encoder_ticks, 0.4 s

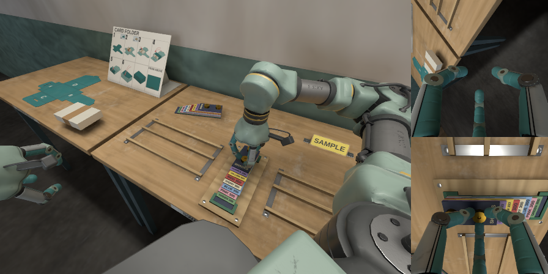R joints 88 74 -77 134 -125 122 111, 335 -339 60, 0 0 -100, 5 100 0, 20, tips 0 -18 146, 15 9 146, -16 9 146. L joints -47 141 54 130 -117 57 -91, 482 129 140, 50 -23 -84, -86 -23 -45, 50, tips 0 33 147, 29 -16 147, -28 -17 146. Torso joints 223. Base. Camera 96 -46 466, 63 -40 -67, -53 -85 0
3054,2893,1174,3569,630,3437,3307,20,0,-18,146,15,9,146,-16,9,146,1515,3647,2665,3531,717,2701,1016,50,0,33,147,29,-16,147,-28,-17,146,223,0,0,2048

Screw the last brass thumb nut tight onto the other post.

2983,2886,1259,3568,601,3482,3954,4,0,-12,144,9,6,143,-10,4,143,1515,3647,2665,3531,717,2701,1017,50,0,34,147,28,-16,147,-28,-17,146,223,0,0,2048
